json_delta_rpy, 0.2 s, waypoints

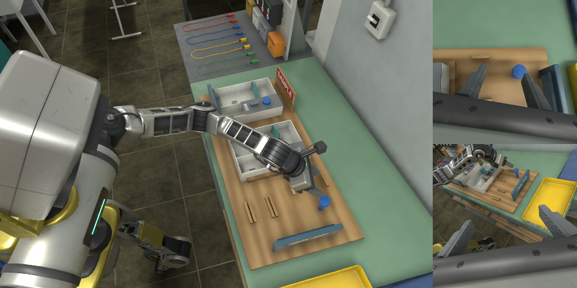R 344 -196 1138, 38 76 -53, 86 -50 -9, 110. L 609 225 923, 64 5 -77, 8 -100 0, 60. Base. Camera 410 -185 1677, -12 57 -81, 99 10 -7

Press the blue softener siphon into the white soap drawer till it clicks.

{"right": {"position": {"x": -0.1, "y": 0.1, "z": 0.1}}, "left": {"position": {"x": 30.2, "y": -34.0, "z": -9.6}, "rotation": {"roll": -0.1, "pitch": -0.5, "yaw": -4.8}}, "base": {"forward": 0.2, "left": 0.0, "turn_left": 0.0}}
